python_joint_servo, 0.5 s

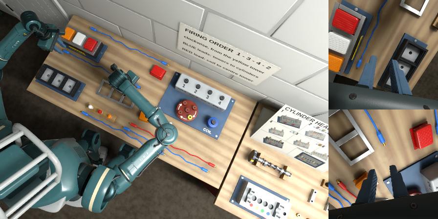R joints 83 30 -77 97 -106 102 -7, 497 -126 170, 16 -12 -98, 93 -31 19, 25. L joints 86 44 -68 79 -88 105 -46, 530 259 234, -3 -15 -99, -99 -14 5, 25. Torso joints 378. Base. Camera 275 -383 1236, 16 7 -99, 37 -93 -1
right.servo_j([1.452, 0.515, -1.352, 1.700, -1.858, 1.786, -0.114])
right.gripper.move(0.025)
left.servo_j([1.506, 0.762, -1.183, 1.371, -1.542, 1.838, -0.803])
left.gripper.move(0.025)
torso.move(0.378)
base.move(0.000, 0.000, 0.000)

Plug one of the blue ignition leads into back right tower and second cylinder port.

right.servo_j([1.469, 0.245, -1.570, 1.297, -1.871, 1.780, -0.322])
left.servo_j([1.540, 0.687, -1.417, 1.340, -1.775, 1.827, -0.914])
